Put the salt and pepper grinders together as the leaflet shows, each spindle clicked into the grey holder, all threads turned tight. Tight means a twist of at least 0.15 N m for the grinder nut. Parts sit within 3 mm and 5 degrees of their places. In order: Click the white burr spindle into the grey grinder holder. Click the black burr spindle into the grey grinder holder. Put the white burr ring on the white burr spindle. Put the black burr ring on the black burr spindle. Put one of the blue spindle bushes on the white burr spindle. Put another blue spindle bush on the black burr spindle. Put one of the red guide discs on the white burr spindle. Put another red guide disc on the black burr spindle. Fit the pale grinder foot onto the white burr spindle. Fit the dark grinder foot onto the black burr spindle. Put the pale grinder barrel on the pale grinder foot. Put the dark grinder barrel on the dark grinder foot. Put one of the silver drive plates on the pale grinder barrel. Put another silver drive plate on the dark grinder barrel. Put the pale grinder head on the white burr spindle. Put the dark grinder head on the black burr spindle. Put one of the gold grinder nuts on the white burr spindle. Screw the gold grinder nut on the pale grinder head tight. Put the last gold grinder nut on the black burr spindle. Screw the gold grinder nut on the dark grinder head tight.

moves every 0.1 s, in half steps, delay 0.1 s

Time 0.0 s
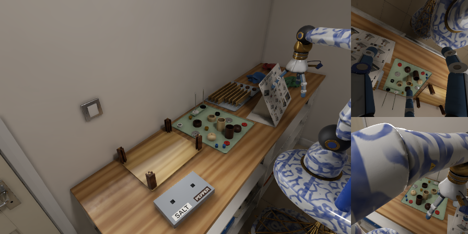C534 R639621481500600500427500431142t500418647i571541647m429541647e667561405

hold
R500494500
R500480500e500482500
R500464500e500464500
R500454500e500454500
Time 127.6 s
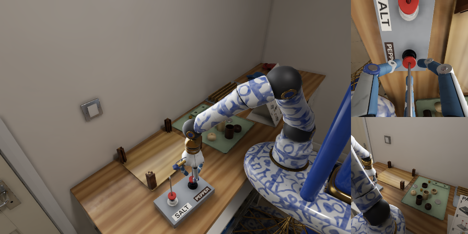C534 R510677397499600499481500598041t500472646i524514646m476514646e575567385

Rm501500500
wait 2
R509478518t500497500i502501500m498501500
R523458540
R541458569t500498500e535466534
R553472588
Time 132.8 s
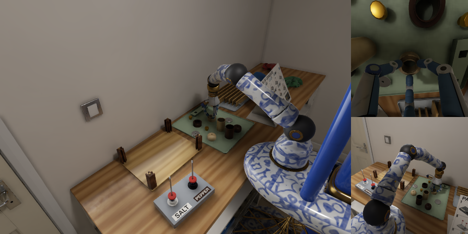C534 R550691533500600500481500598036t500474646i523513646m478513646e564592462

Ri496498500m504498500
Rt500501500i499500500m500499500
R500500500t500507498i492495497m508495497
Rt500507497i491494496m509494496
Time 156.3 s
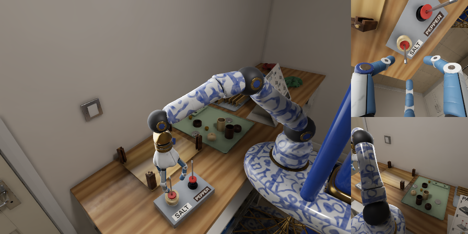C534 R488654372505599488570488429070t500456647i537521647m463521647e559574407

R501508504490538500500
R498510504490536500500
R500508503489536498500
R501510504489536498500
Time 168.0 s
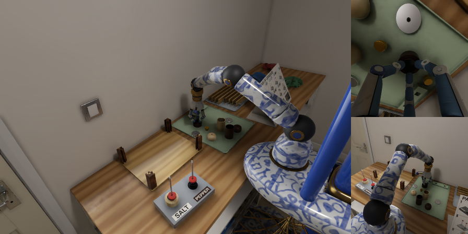C534 R525689520500600500426500567026t500480647i519511647m482510647e560591456

R491430427500512500500
R488430414500514500500
R488430414500516500500
R488430414499516498500
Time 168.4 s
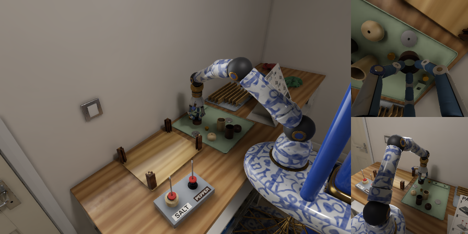C534 R523674504499600501432499573026t500480647i519511647m482510647e564575441

R489432411499516498500e522454429
R488434410499514498500
R488438407497514500500
R488442407497516500500
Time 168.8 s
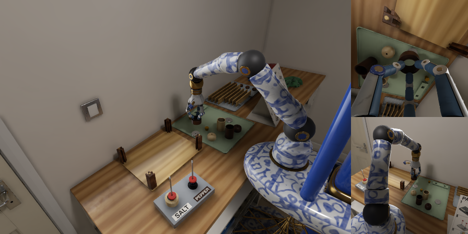C534 R521661488500600501440499580026t500480647i519511647m482510647e568568430

R488446404499516498500
R486450401500516500500
R486456398500514500500
R488460397499514498500
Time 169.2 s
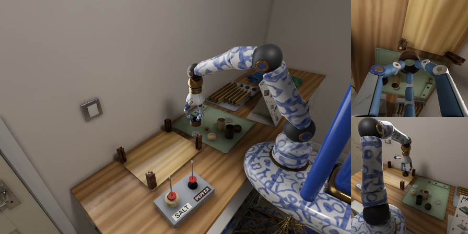C534 R519650468499600500449499586026t500480647i519511647m482510647e577560419

R487466395497514500500
R486474394497516500500
R487480392500516500500
R486484391500514500500
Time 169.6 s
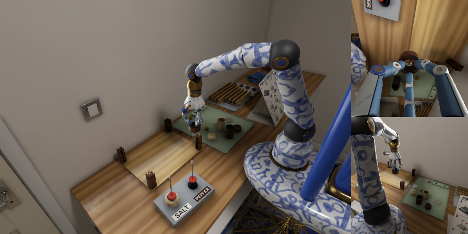C534 R516643446499600500459500591026t500480647i519511647m482510647e585556411

R486488391498514501500
R486494391497516500500
R486498391497516500500
R486500391498514501500e501504464
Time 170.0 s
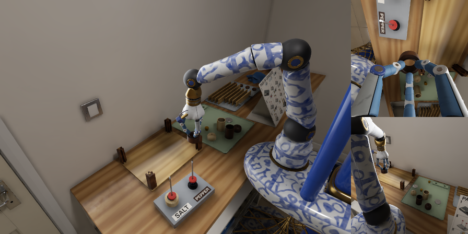C534 R513641420500600500470500595026t500480647i519511647m482510647e589555404

R488502394498514501500
R490504410500512500500
R492504432500510500500
R496502461
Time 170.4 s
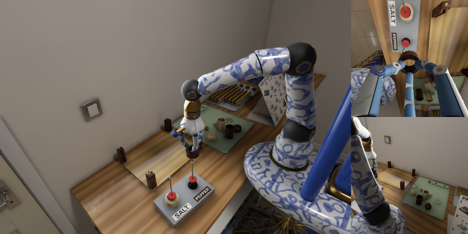C534 R511641400499600500479500598026t500480647i519511647m482510647e588556397

hold
R500500500
R500500503497500500500
R500500500
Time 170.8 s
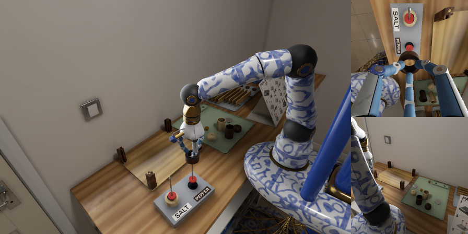C534 R510642396499600500481500598026t500480647i519511647m482510647e588556397

hold
hold
R500526500
R501554502
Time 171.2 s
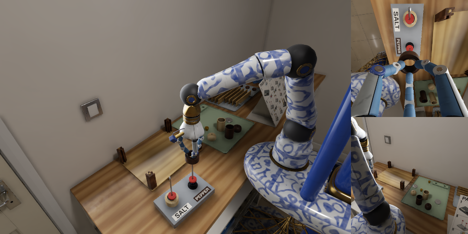C534 R510642396499600499481501598026t500480647i519511647m482510647e588556397

R501574502
R501580502
R500582500
R500580500
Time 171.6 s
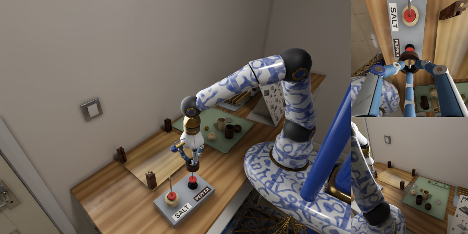C534 R510658396500600499481501598026t500480647i519511647m482510647e582560394

R500570500501500502500
R501552502
R502528499
hold
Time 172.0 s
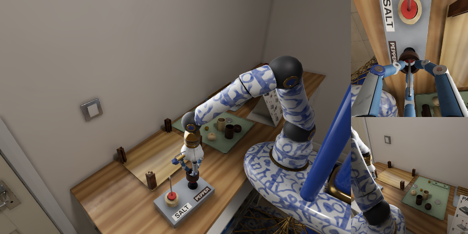C534 R510671396499600499481500598026t500480647i519511647m482510647e577563392

hold
hold
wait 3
R500502503
R500506503
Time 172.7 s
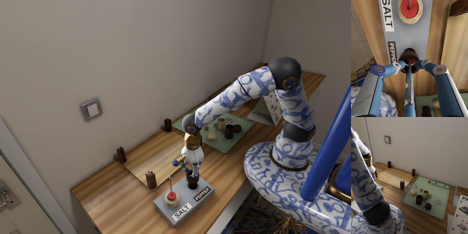C534 R510671396499600499481500598026t500480647i519511647m482510647e577563392

R498510501
R500510500
R500510500
R500500500
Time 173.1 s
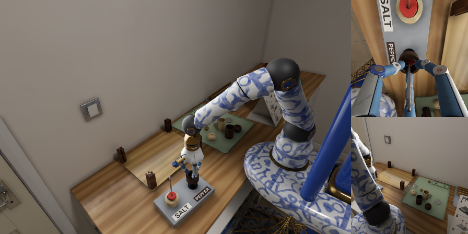C534 R510673397499600499481500598026t500480647i519511647m482510647e576564392

hold
hold
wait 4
R500502500
R500506500
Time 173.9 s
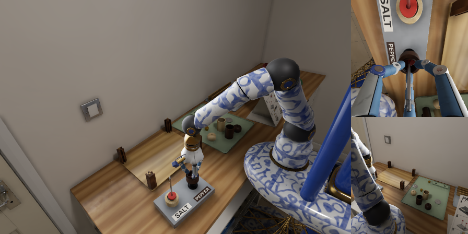C534 R510673396499600499481500598026t500480647i519511647m482510647e576564392

R501508502
R501508502
R500510500
R500510500
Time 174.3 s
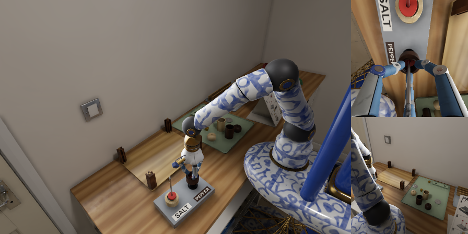C534 R510674397499600499481500598026t500480647i519511647m482510647e575564392

R500510500
R503508500
R503506500
R500502500
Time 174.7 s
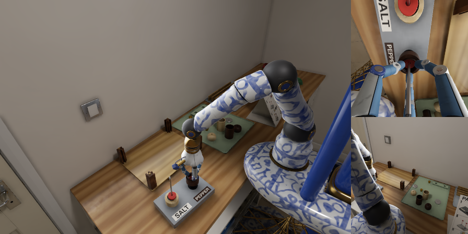C534 R510677397499600499481500598026t500480647i519511647m482510647e574565391

hold
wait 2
Rt500521488i472484481m528484481
Rt500507495i487493492m513493492
Rt500494499i503502498m497502498
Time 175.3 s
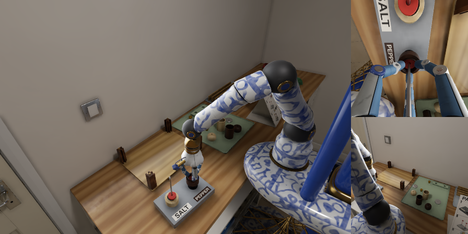C534 R510677397499600499481500598026t500480647i519511647m482510647e574565391

Rt500490500i507504499m492505499
Rt500489501i508505500m491506500
Rt500494501m493504501
Ri503502500
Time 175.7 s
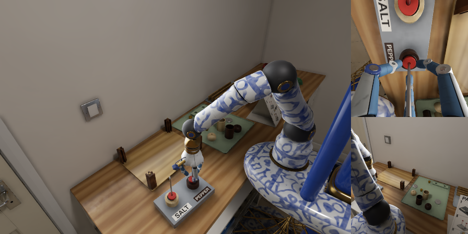C534 R510677397499600499481500598042t500470646i525514646m475514646e574565391

Rt500501500
Ri499500500m501500500
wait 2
R512476513t500496500i504502500m496502500
R527454530t500490500i509505500m491505500
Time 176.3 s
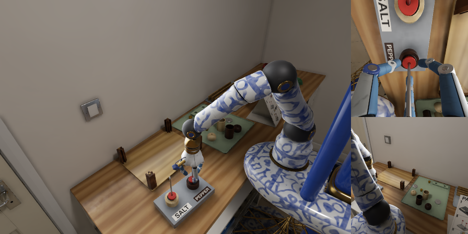C534 R510677397499600499481500598043t500470647i525515646m475515646e574565391

R549454553500502500500t500490500m491505500
R562468571
R570476578500502497500
R572476581500502497500
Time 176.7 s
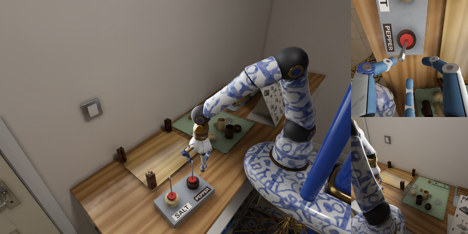C534 R521668408499600499482500598063t500460647i534520646m466520647e584558398

R571478582
R569480586502504499500
R566484588
R561490592
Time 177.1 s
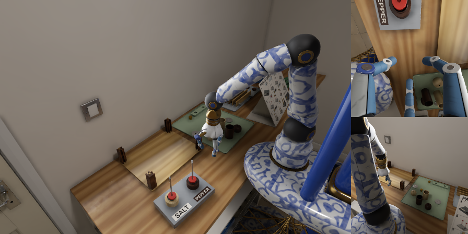C534 R537664428499600499484501599064t500460647i534520646m466520647e598551410

R554496597500502497500
R550500600
R545506601502504499500
R542512603
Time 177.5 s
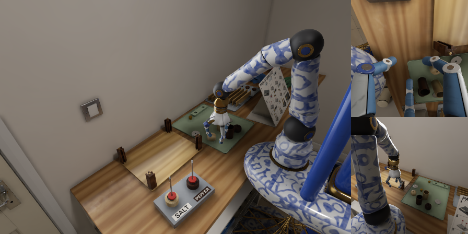C534 R546664446499600499485501599064t500460647i534520646m466520647e601551415

R535516604e456512511
R530518605502502499500
R526522605
R526526605502504499500
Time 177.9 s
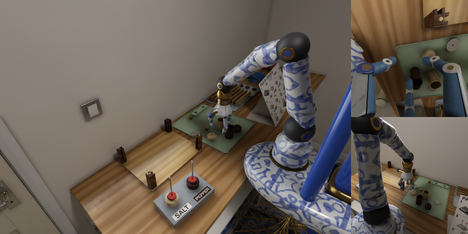C534 R554668470499600499487501599064t500460647i534520646m466520647e590554420

R523528605
R520528604
R520528604502502499500
R520526600
